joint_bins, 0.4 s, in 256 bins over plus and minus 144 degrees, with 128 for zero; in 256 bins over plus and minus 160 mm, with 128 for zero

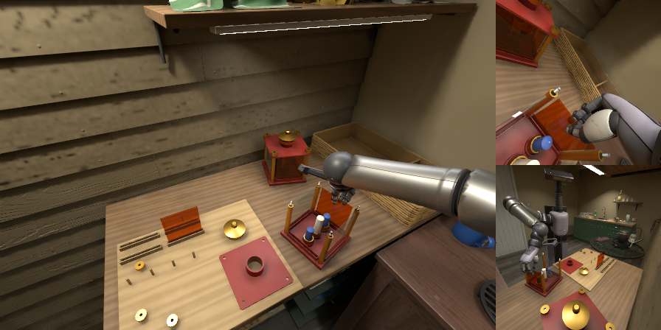R joints 129 42 38 94 -102 -66 97, 578 -268 126, 1 1 -100, 68 -73 0, 2, tips 13 31 105, 18 45 106, 4 46 105, -11 42 102. Torso joints 739. Base. Camera 137 -4 595, 79 -2 -61, -2 -100 0

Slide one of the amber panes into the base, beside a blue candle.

128 128 128 128 128 128 128 23 128 121 129 128 132 129 128 130 128 127 131 128 128 128 128 128
